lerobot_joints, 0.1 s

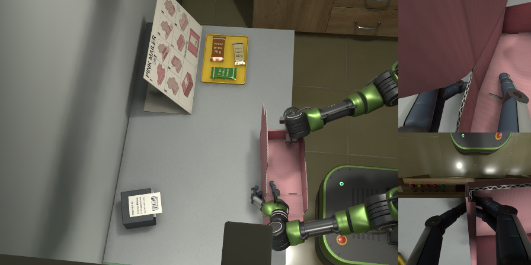R joints -26 4 86 -39 -103 -75, 449 -117 29, 0 -1 -100, -10 100 -1, 3, tips 0 -1 144, 12 19 145, -12 19 144. L joints 13 10 63 54 -94 -24, 560 123 42, 60 -69 -41, -80 -49 -36, 51, tips 0 75 146, 12 0 138, -12 14 127. Torso joints 697. Base. Camera 594 726 1831, 10 -41 -91, -99 -11 -6
{"right_j1.pos": -25.9, "right_j2.pos": 3.9, "right_j3.pos": 86.3, "right_j4.pos": -38.6, "right_j5.pos": -103.3, "right_j6.pos": -74.6, "right_grip.pos": 2, "right_thumb_x.pos": 0.0, "right_thumb_y.pos": -1.3, "right_thumb_z.pos": 143.6, "right_index_x.pos": 11.5, "right_index_y.pos": 18.9, "right_index_z.pos": 144.6, "right_middle_x.pos": -11.5, "right_middle_y.pos": 18.9, "right_middle_z.pos": 143.9, "left_j1.pos": 12.8, "left_j2.pos": 9.6, "left_j3.pos": 62.8, "left_j4.pos": 54.0, "left_j5.pos": -93.6, "left_j6.pos": -24.1, "left_grip.pos": 41, "left_thumb_x.pos": 0.0, "left_thumb_y.pos": 75.2, "left_thumb_z.pos": 145.6, "left_index_x.pos": 11.5, "left_index_y.pos": -0.2, "left_index_z.pos": 137.7, "left_middle_x.pos": -11.5, "left_middle_y.pos": 13.6, "left_middle_z.pos": 126.9, "t1.pos": 697.2, "forward.pos": 0.0, "left.pos": 0.0, "turn_left.pos": 0.0}

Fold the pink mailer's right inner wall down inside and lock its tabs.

{"right_j1.pos": -26.2, "right_j2.pos": 4.6, "right_j3.pos": 83.2, "right_j4.pos": -38.0, "right_j5.pos": -101.6, "right_j6.pos": -72.8, "right_grip.pos": 0, "right_thumb_x.pos": 0.0, "right_thumb_y.pos": 22.5, "right_thumb_z.pos": 127.8, "right_index_x.pos": 11.5, "right_index_y.pos": 4.0, "right_index_z.pos": 138.8, "right_middle_x.pos": -11.5, "right_middle_y.pos": 9.0, "right_middle_z.pos": 140.1, "left_j1.pos": 11.9, "left_j2.pos": 7.5, "left_j3.pos": 63.9, "left_j4.pos": 51.5, "left_j5.pos": -89.1, "left_j6.pos": -26.6, "left_grip.pos": 44, "left_thumb_x.pos": 0.0, "left_thumb_y.pos": 83.0, "left_thumb_z.pos": 141.7, "left_index_x.pos": 11.5, "left_index_y.pos": 0.8, "left_index_z.pos": 137.6, "left_middle_x.pos": -11.5, "left_middle_y.pos": 23.7, "left_middle_z.pos": 116.4, "t1.pos": 694.8, "forward.pos": 0.2, "left.pos": 0.0, "turn_left.pos": 0.0}
